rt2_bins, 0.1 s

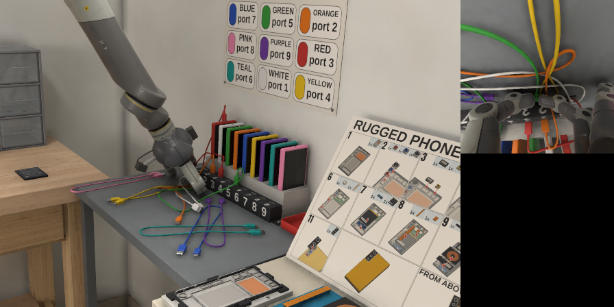R 729 -59 10, 49 -21 -85, 53 84 10, 4, tips 0 -16 159, 30 117 164, 0 12 161, -30 108 170. Base. Camera -263 -810 473, 80 53 -29, 56 -83 4

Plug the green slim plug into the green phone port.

0 128 128 130 128 128 128 255 128 128 128 128 128 128 128 128 128 128 125 130 128 128 128
